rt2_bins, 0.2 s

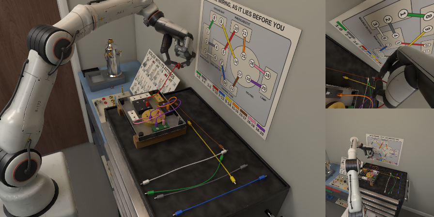R 683 155 245, -18 -53 -83, 93 -36 2, 0, tips 25 53 154, 26 79 157, 9 64 89, -14 60 80, -31 59 73. Base. Camera 238 -651 740, 34 72 -60, 91 -42 0

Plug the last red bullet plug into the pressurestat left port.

0 102 130 110 100 140 154 255 128 128 128 128 128 128 128 128 128 128 128 128 128 128 128 128 128 128
